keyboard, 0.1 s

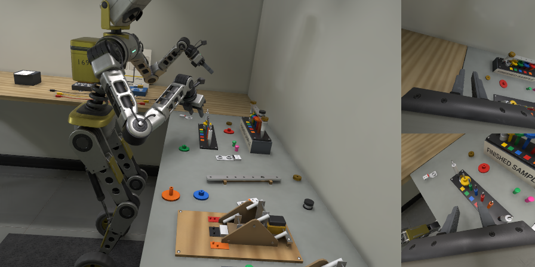R 23 406 1252, 30 76 58, 89 0 -46, 41. L 87 282 1648, 78 62 5, 6 0 -100, 17. Base. Camera 535, 4 37 93, 99 -10 0

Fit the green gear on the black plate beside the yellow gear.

R> a7 f7 s21
